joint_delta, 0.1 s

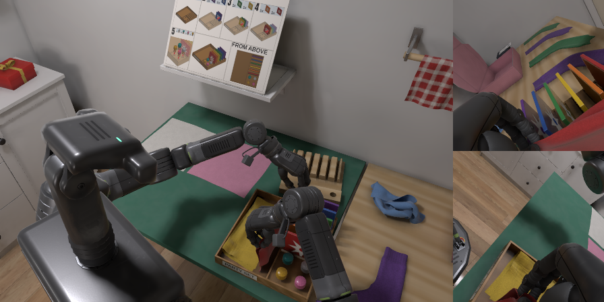R joints 59 28 -50 107 87 -93 -40, 383 -53 128, 3 -8 -100, -31 95 -9, 0, tips 16 42 122, 21 56 125, 4 58 125, -12 52 122, -27 55 109. L joints 66 17 -48 69 81 -65 -38, 597 1 134, 8 -23 -97, -31 92 -24, 0, tips 17 -44 122, 22 -58 126, 4 -56 125, -12 -51 122, -27 -54 109. Torso joints 263. Base. Camera -43 -396 956, 50 55 -67, 72 -69 -3

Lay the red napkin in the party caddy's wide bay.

R497497495498492503499500t502514494i499490496m500496498r500500500l500501500 L495502501501500502496500t500486494i498512496m500504498l500499500 B500500500
